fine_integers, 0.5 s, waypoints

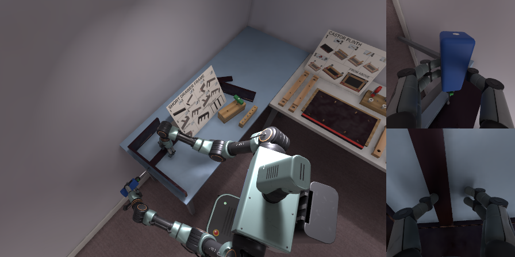R 603 -166 31, 5 15 -99, -95 32 0, 49, tips 0 -33 145, 12 34 147, -12 33 147. L 712 111 6, 69 -47 -55, 54 -16 83, 35, tips 0 29 146, 12 -24 145, -12 -24 145. Base. Camera 205 235 1253, 22 -44 -87, -93 -37 -4
60312,-16558,3126,-17519,24474,1471,4921,0,-3259,14470,1152,3403,14717,-1151,3341,14697,71162,11064,612,18356,11861,4639,3545,0,2861,14590,1152,-2416,14454,-1151,-2372,14452,0,0,0

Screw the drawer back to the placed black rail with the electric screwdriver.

59509,-16322,-62,-17868,24825,2686,6004,0,-4336,14875,1152,3366,14712,-1152,3370,14699,71203,9929,483,18137,11638,4653,2007,0,-1354,12385,1152,486,13458,-1151,613,13365,-21,4,3
